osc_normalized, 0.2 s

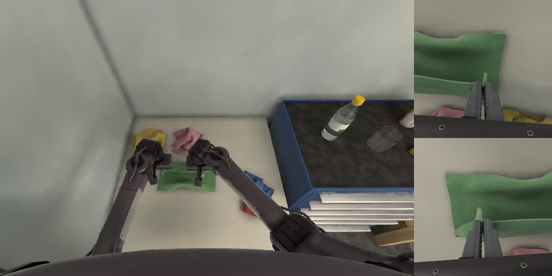R 493 23 888, 14 0 -99, 0 100 0, 4. L 498 190 892, 14 0 -99, 0 100 0, 4. Base. Head 0 54. Camera 128 1 1643, 58 0 -82, 0 -100 0

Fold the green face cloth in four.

[-0.071, 0.000, -0.087, 0.000, 0.021, 0.002, 1.00, -0.072, -0.004, -0.088, -0.005, 0.022, -0.001, 1.00, 0.000, 0.000, 0.000, 0.000, 0.000]
